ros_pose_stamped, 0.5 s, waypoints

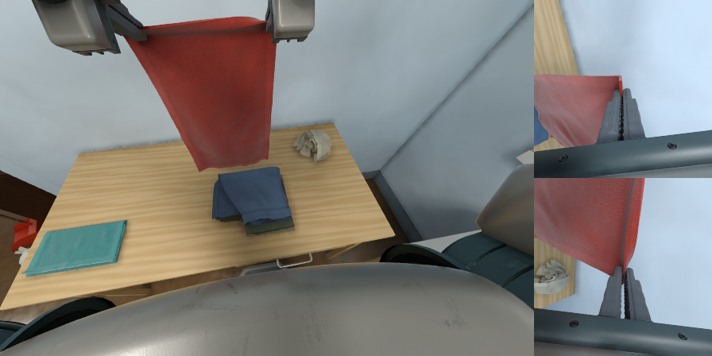R 556 -90 1396, 82 0 -57, 57 0 82, 6. L 556 164 1396, 82 0 -58, 58 0 82, 3. Base. Head -9 57. Camera 124 -13 1525, 53 -8 -84, -15 -99 0
right_pose: {position: {x: 0.5561, y: -0.0896, z: 1.3963}, orientation: {x: 0.629, y: 0.626, z: 0.328, w: 0.326}}
right_gripper: {position: 0.0056}
left_pose: {position: {x: 0.5558, y: 0.1635, z: 1.3963}, orientation: {x: 0.628, y: 0.628, z: 0.325, w: 0.325}}
left_gripper: {position: 0.0028}
base: {forward: 0.0000, left: 0.0000, turn_left: 0.000}
head: {pan: -0.152, tilt: 1.001}

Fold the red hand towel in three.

right_pose: {position: {x: 0.5557, y: -0.0866, z: 1.3968}, orientation: {x: 0.629, y: 0.626, z: 0.327, w: 0.327}}
right_gripper: {position: 0.0071}
left_pose: {position: {x: 0.5553, y: 0.1668, z: 1.3963}, orientation: {x: 0.628, y: 0.627, z: 0.325, w: 0.326}}
left_gripper: {position: 0.0003}
base: {forward: -0.0388, left: 0.1471, turn_left: -0.002}
